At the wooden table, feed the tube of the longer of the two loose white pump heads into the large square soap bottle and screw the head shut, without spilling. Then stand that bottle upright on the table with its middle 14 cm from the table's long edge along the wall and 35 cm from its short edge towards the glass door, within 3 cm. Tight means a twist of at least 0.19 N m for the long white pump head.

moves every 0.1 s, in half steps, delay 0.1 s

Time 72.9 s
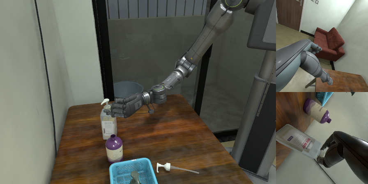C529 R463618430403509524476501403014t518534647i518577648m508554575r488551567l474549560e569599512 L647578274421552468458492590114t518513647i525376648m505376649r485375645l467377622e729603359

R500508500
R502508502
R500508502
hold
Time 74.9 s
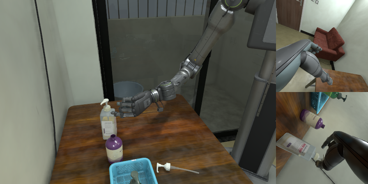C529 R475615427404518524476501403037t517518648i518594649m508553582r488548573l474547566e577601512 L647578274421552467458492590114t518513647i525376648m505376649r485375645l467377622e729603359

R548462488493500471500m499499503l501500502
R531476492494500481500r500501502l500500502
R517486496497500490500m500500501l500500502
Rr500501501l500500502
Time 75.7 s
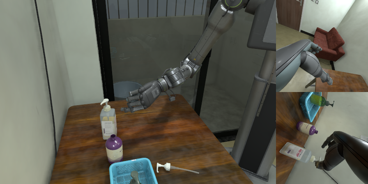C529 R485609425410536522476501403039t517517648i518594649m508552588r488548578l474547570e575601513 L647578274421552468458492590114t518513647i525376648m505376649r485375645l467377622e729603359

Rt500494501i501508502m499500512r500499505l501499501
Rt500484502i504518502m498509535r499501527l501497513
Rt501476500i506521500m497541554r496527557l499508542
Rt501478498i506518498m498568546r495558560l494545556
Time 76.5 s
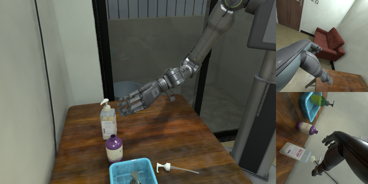C529 R485609425410536522476501403114t518488647i525623648m504620649r484616646l467612628e575601513 L647578274421552468458492590114t518513647i525376648m505376649r485375645l467377622e729603359

hold
hold
hold
hold
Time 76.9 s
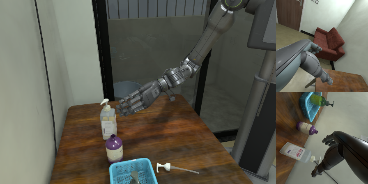C529 R485609425410536522476501403114t518487647i525624648m504625649r485625645l467623622e575601513 L647578274421552468458492590114t518513647i525376648m505376649r485375645l467377622e729603359

hold
hold
hold
hold
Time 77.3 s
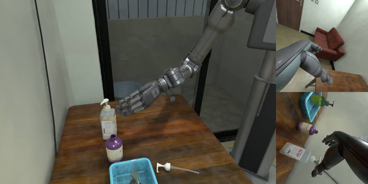C529 R485609425410536522476501403114t518487647i525624648m504625649r485625645l467623622e575601513 L647578274421552468458492590114t518513647i525376648m505376649r485375645l467377622e729603359

hold
hold
hold
hold
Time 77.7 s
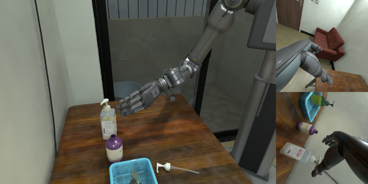C529 R485609425410536522476501403114t518487647i525624648m504625649r485625645l467623622e575601513 L647578274421552468458492590114t518513647i525376648m505376649r485375645l467377622e729603359

hold
hold
hold
hold
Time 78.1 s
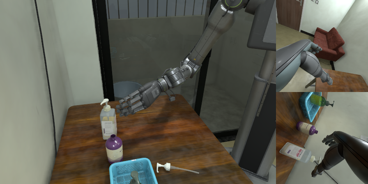C529 R485609425410536522476501403114t518487647i525624648m504625649r485625645l467623622e575601513 L647578274421552468458492590114t518513647i525376648m505376649r485375645l467377622e729603359

hold
hold
hold
hold
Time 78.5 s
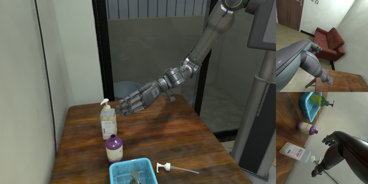C529 R485609425410536522476501403114t518487647i525624648m504625649r485625645l467623622e575601513 L647578274421552468458492590114t518513647i525376648m505376649r485375645l467377622e729603359

hold
hold
hold
hold
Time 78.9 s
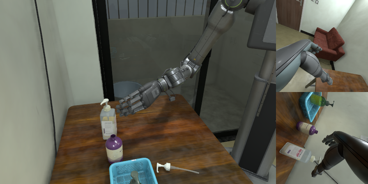C529 R485609425410536522476501403114t518487647i525624648m504625649r485625645l467623622e575601513 L647578274421552468458492590114t518513647i525376648m505376649r485375645l467377622e729603359

hold
hold
hold
R496502502503496492500t500505501i500495501m500498500r500498500l500499500
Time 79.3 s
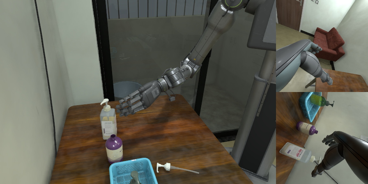C529 R485609425410536522476501403114t518487647i525624648m504625649r485625645l467623622e575601513 L647578274421552468458492590114t518513647i525376648m505376649r485375645l467377622e729603359

R490508501508494485500t500509501i500491501m500495500r500495500l500497502
R482512500513488475500t500511501i500488501m500492500r500492500l500495503
R478516497516486468500t500511500i500489500m500490500r500490500l500493504
R478514499518482464500t500510500i500489500m500489500r500489500l501493503
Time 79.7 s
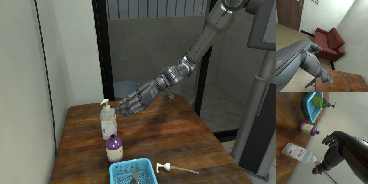C529 R484611425412542521480506402104t518496648i525615649m504620649r485620644l466620624e570598514 L647578274421552468458492590114t518513647i525376648m505376649r485375645l467377622e729603359

R480512500519482462500t500511500i500490500m500489500r500489500l501493503
R484508502521480462500t500511500i500489500m500489500r500489500l501492503
R488504503521480460500t500511500i500494500m500489500r500489500l500492503
R492498503521480460500t500504500i500495500m500489500r500489500l500491502
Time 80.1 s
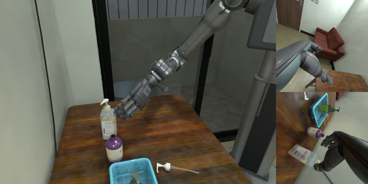C529 R480614424420557518492520402077t518509648i525601649m504606649r485606644l467611628e554589517 L647578274421552468458492590114t518513647i525376648m505376649r485375645l467377622e729603359

R495494505519480460500t500502500i500496500m500495500r500495500l500493501
R497488508519482460500t500503500m500495500r500496500
R499484510519482460500t500503500l500496500
R501478512519482460500t500503500i500498500m500498500l500496500
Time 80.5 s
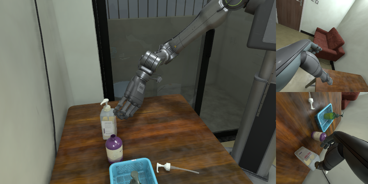C529 R479615425432571517509531405063t518515648i525595649m504597649r485597644l468601630e540578517 L647578274421552467458492590114t518513647i525376648m505376649r485375645l467377622e729603359

R502472514517480458500t501511499i500493500m500496499
R502466518517480458500t500501500i500499500m500499500l500500499
R500460520515480457500t500498500i500502500l500500499
R493454521513480459500i500504500
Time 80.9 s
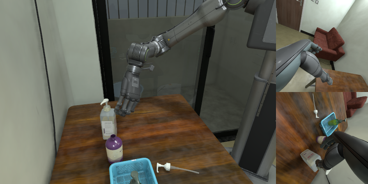C529 R480612427447583518527537411051t518523648i525590649m504593649r485595645l468597630e528567516 L647578274421552467458493590114t518513647i525376648m505376649r485375645l467377622e729603359

R485448520511480459500m500501500
R472444517507480459500l500500501
R456444513501480458500
R441448509493482457500
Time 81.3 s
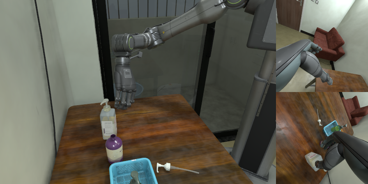C529 R478604431468593519548533419059t518517648i525594649m504594649r485595645l467598630e517554511 L647578274421552467458493590114t518513647i525376648m505376649r485375645l467377622e729603359

R431456506487482458500
R429470506482484462500
R431484506478484467500
R445508506481478474500
